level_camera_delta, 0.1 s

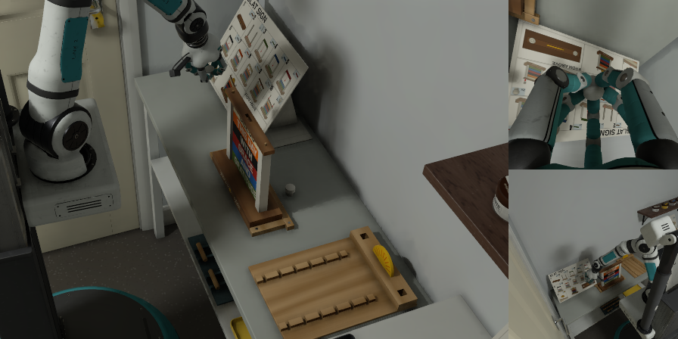R -76 1132 1584, 18 90 40, 5 -41 91, 20, tips 0 -18 146, 17 -5 146, 11 14 146, -11 15 146, -17 -5 146. Base. Camera 1360, 3 69 73, 100 -4 0

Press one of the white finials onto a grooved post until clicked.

R516473456502509498485t500524483i467511473m477473474r521471473l533510474 B500500500
